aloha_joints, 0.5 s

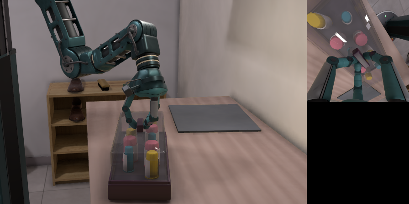R joints 34 20 101 -17 -92 -158, 418 -261 916, -10 8 -99, -48 87 12, 11, tips 0 -8 146, 21 12 152, -7 4 147. Torso joints 722. Base. Camera 485 -1251 1279, -4 96 -29, 100 5 1
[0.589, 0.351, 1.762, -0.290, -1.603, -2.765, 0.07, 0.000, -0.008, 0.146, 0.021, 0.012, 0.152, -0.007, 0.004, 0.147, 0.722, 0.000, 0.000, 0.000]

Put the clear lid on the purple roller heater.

[0.582, 0.363, 1.726, -0.302, -1.594, -2.761, 0.00, 0.000, -0.002, 0.142, -0.008, -0.005, 0.134, 0.007, -0.003, 0.136, 0.722, 0.000, 0.000, 0.000]
